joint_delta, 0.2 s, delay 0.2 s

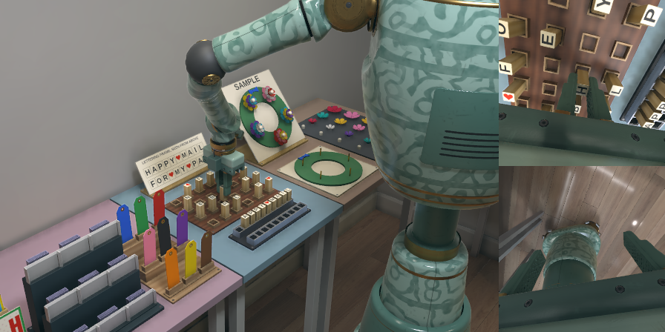R joints 9 -3 -12 85 37 -114 49, 379 -161 85, 0 0 -100, 0 -100 0, 110. L joints -11 68 -36 84 78 -50 -13, 211 521 51, 0 0 -100, -58 -81 0, 15. Torso joints 537. Base. Camera -1210 314 924, 87 8 -49, 10 -99 1

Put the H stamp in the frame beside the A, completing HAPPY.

L397634501650462581615485
